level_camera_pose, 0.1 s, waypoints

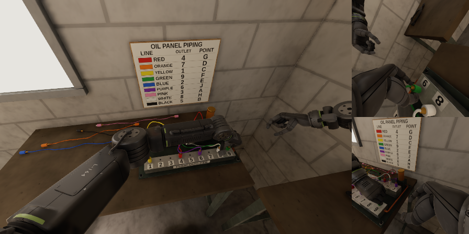R 399 394 353, -56 81 -17, -28 0 96, 17, tips 12 19 104, 13 60 105, 6 37 62, -8 34 55, -18 33 50. L 245 500 348, -2 96 28, -100 0 -6, 10, tips 13 -23 104, 13 -55 106, 5 -37 62, -8 -34 55, -18 -33 50. Base. Head 0 42. Camera 570, 0 67 74, 100 0 0
R600598338444581483472500596017t500500500i500500500m500500500r500500500l500500500 L561625337498596528400500494010t500500500i500500500m500500500r500500500l500500500 B500500500 E500500

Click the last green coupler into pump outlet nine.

Rl500500499 L561626336497596528400499494006t500497500i500503500m501500500 E498501
